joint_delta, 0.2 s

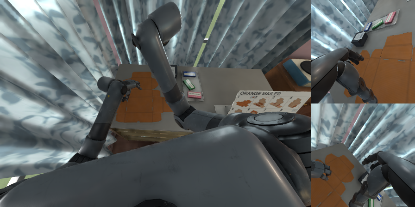R joints 29 -2 -18 122 -9 -115 22, 527 -104 1189, 0 0 -100, 100 0 0, 70, tips 17 -13 122, 29 104 124, 6 44 76, -13 40 67. L joints 11 12 -28 107 26 -71 -21, 528 35 947, 8 2 -100, -57 82 -3, 96, tips 17 12 122, 29 -106 124, 6 -107 125, -18 -106 121. Torso joints 793. Base. Head -14 62. Camera 113 -16 1529, 46 -11 -88, -24 -97 0

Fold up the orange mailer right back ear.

R469541492516555537495484t500511502i499484499m500500499r500500499 L508512501488540504458491t500483504i499509503m500505501r500504500 B500500500
